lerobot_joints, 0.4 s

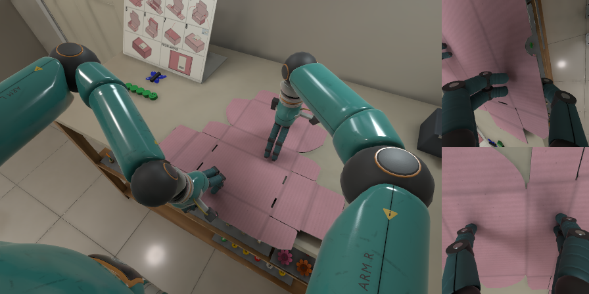R joints 111 33 -83 51 94 -81 -138, 650 -87 776, 0 0 -100, -100 2 0, 126, tips 0 -75 145, 12 74 146, -12 75 147. L joints 109 40 -88 133 54 -89 98, 389 12 785, 42 -7 -91, -84 36 -41, 32, tips 0 31 146, 12 -18 127, -12 -18 127. Torso joints 375. Base. Camera 206 -155 1320, 49 31 -81, 48 -87 -4
{"right_j1.pos": 110.8, "right_j2.pos": 33.3, "right_j3.pos": -82.7, "right_j4.pos": 50.7, "right_j5.pos": 94.1, "right_j6.pos": -81.1, "right_j7.pos": -137.5, "right_grip.pos": 100, "right_thumb_x.pos": 0.0, "right_thumb_y.pos": -75.5, "right_thumb_z.pos": 145.2, "right_index_x.pos": 11.5, "right_index_y.pos": 74.2, "right_index_z.pos": 146.0, "right_middle_x.pos": -11.5, "right_middle_y.pos": 74.7, "right_middle_z.pos": 146.7, "left_j1.pos": 109.0, "left_j2.pos": 40.1, "left_j3.pos": -88.0, "left_j4.pos": 133.4, "left_j5.pos": 53.8, "left_j6.pos": -89.0, "left_j7.pos": 98.5, "left_grip.pos": 25, "left_thumb_x.pos": 0.0, "left_thumb_y.pos": 31.2, "left_thumb_z.pos": 145.5, "left_index_x.pos": 11.5, "left_index_y.pos": -17.8, "left_index_z.pos": 126.9, "left_middle_x.pos": -11.5, "left_middle_y.pos": -18.0, "left_middle_z.pos": 126.9, "t1.pos": 374.9, "forward.pos": 0.0, "left.pos": 0.0, "turn_left.pos": 0.0}

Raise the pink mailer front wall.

{"right_j1.pos": 110.1, "right_j2.pos": 32.7, "right_j3.pos": -83.1, "right_j4.pos": 49.9, "right_j5.pos": 93.9, "right_j6.pos": -80.7, "right_j7.pos": -137.9, "right_grip.pos": 94, "right_thumb_x.pos": 0.0, "right_thumb_y.pos": -73.8, "right_thumb_z.pos": 146.0, "right_index_x.pos": 11.5, "right_index_y.pos": 72.4, "right_index_z.pos": 147.7, "right_middle_x.pos": -11.5, "right_middle_y.pos": 71.2, "right_middle_z.pos": 148.4, "left_j1.pos": 116.5, "left_j2.pos": 44.8, "left_j3.pos": -80.0, "left_j4.pos": 132.2, "left_j5.pos": 66.1, "left_j6.pos": -89.6, "left_j7.pos": 92.4, "left_grip.pos": 23, "left_thumb_x.pos": 0.0, "left_thumb_y.pos": 30.9, "left_thumb_z.pos": 145.9, "left_index_x.pos": 11.5, "left_index_y.pos": -15.3, "left_index_z.pos": 126.1, "left_middle_x.pos": -11.5, "left_middle_y.pos": -15.4, "left_middle_z.pos": 126.1, "t1.pos": 374.2, "forward.pos": -0.1, "left.pos": 0.0, "turn_left.pos": 0.0}
